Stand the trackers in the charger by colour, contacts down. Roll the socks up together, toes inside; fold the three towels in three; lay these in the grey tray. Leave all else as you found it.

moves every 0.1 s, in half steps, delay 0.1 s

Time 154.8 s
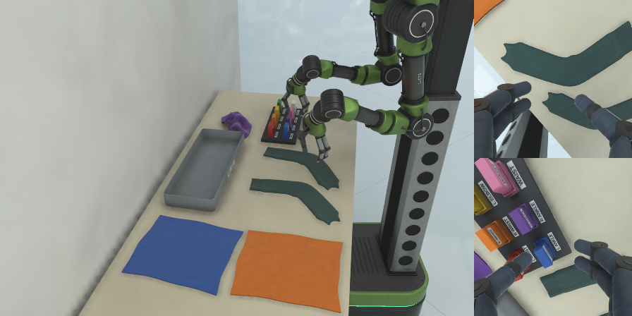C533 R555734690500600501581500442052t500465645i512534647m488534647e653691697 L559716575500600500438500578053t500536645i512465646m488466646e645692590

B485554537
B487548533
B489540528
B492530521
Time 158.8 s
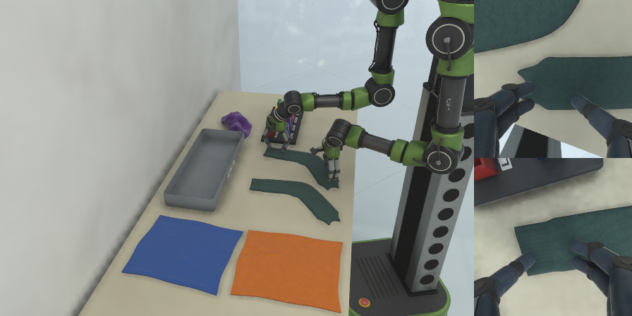C533 R531759662500600499592500460044t500469646i512530647m488530647e634694657 L580757607500600500486500599045t500531645i512470647m488470647e652694540

R500510500 L503522503
R502508501 L501514503
hold
hold
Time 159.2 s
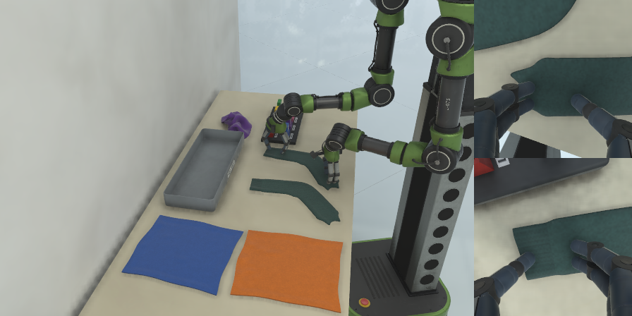C533 R531761662500600499592500461044t500469646i512530647m488530647e633694657 L580761608500600500486500599045t500531645i512470647m488470647e652694540

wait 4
L503498499
hold
hold
L503500499
hold
hold
hold
R503500499 L501502498
hold
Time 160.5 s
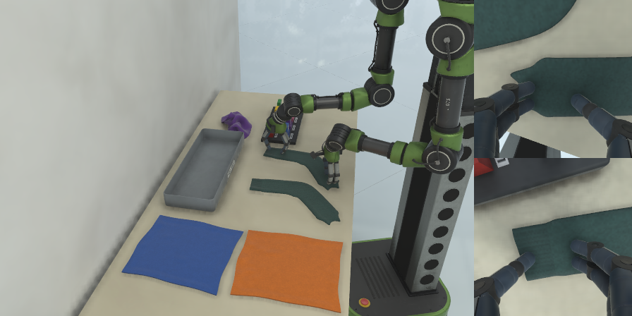C533 R531762662500600499592500461044t500469646i512530647m488530647e633694657 L580761608500600500486500599045t500531645i512470647m488470647e652694540

R503502499
L502502501
hold
R500500500
